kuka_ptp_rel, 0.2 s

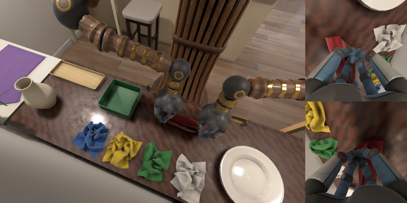R joints 32 70 -118 118 38 -80 -30, 552 -31 72, 34 -1 -94, -59 77 -22, 3, tips 0 -10 182, 12 -2 178, 1 13 179, -7 2 182. L joints 60 61 -117 124 32 -81 -61, 556 170 77, 33 0 -94, 68 70 24, 3, tips 0 10 182, 12 2 179, 0 -13 179, -8 -1 183. Torso joints 452. Base. Camera 817 0 745, -44 -15 -88, -36 93 2

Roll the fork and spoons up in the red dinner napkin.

R: PTP_REL {A1 -0.05, A2 -0.13, A3 -0.78, A4 1.48, A5 -2.41, A6 -1.33, A7 1.71}
R: GRIP(0.0)
L: PTP_REL {A1 1.04, A2 -0.10, A3 -1.54, A4 1.63, A5 -3.05, A6 0.05, A7 1.24}
L: GRIP(0.0)
